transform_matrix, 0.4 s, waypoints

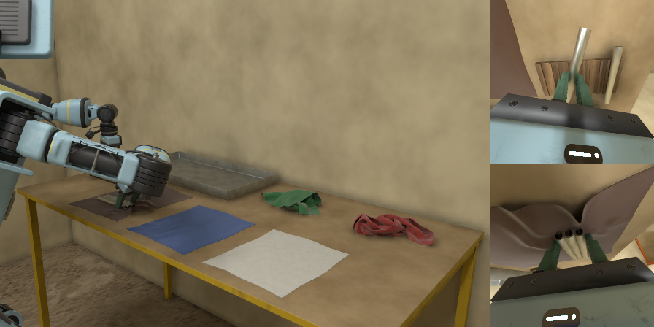R 458 -103 820, -1 57 -82, -100 -2 0, 49. L 600 198 876, 0 -1 -100, 27 96 -1, 16. Base. Camera -407 -1411 1366, 73 64 -26, 66 -75 1
right matrix: 0.013 -1.000 -0.009 0.458 -0.820 -0.015 0.573 -0.103 -0.573 0.000 -0.820 0.820; gripper: 0.049
left matrix: -0.963 0.269 0.001 0.600 0.269 0.963 -0.006 0.198 -0.002 -0.005 -1.000 0.876; gripper: 0.016
base: 0.000 0.000 0.000

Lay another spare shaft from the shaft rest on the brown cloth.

right matrix: 0.013 -1.000 -0.007 0.458 -0.820 -0.015 0.573 -0.104 -0.573 -0.001 -0.820 0.819; gripper: 0.048
left matrix: -0.722 0.692 -0.002 0.542 0.692 0.722 -0.008 0.105 -0.004 -0.008 -1.000 0.876; gripper: 0.000
